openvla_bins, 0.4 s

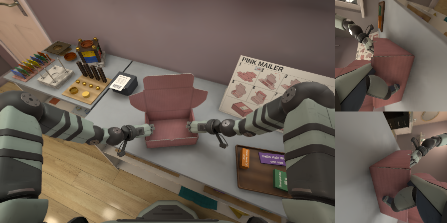R 127 79 780, -10 -1 99, -99 5 -10, 4, tips 15 32 103, 20 47 104, 4 49 103, -10 49 102. L -103 94 768, 1 0 100, -99 13 1, 8, tips 15 -33 103, 18 -53 105, 4 -54 105, -10 -54 101. Base. Head 0 54. Camera 713, 0 -58 -81

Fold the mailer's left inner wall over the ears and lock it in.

128 128 128 128 128 128 1 128 128 128 128 128 128 128 128 128 128 128 128 128 130 131 146 127 129 2 127 128 129 128 130 127 128 130 127 128 129 128 128 128 128 128 128
